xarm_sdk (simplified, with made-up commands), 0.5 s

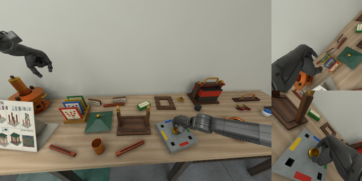R 497 -161 67, 0 0 -100, 87 49 0, 17, tips 15 24 124, 15 68 125, 6 45 62, -10 43 56, -22 42 50. L 434 537 429, 0 0 -100, -100 0 0, 24, tips 15 -20 125, 15 -73 125, 6 -43 74, -10 -40 66, -22 -39 60. Base. Camera 81 19 659, 78 16 -61, 20 -98 0
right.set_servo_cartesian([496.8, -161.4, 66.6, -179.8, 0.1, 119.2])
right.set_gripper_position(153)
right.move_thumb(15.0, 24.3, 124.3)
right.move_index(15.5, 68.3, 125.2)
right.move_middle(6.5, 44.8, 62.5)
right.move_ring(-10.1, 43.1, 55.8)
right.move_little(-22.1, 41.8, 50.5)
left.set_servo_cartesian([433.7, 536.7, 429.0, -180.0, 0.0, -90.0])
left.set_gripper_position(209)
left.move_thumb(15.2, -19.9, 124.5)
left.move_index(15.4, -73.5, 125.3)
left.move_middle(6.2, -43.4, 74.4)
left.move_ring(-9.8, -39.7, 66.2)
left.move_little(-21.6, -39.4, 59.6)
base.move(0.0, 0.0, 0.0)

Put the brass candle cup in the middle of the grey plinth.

right.set_servo_cartesian([496.8, -161.7, 58.0, -179.9, 0.1, 119.1])
right.set_gripper_position(16)
right.move_thumb(16.1, 35.3, 122.3)
right.move_index(17.0, 57.5, 123.0)
right.move_middle(6.5, 44.9, 62.4)
right.move_ring(-10.2, 43.4, 55.7)
right.move_little(-21.5, 41.4, 50.7)
left.set_servo_cartesian([433.6, 536.5, 429.1, -180.0, 0.0, -90.0])
left.set_gripper_position(204)
left.move_thumb(15.2, -20.1, 124.5)
left.move_index(15.2, -73.8, 125.4)
left.move_middle(6.5, -43.7, 74.6)
left.move_ring(-9.8, -39.6, 66.1)
left.move_little(-21.4, -39.5, 59.1)
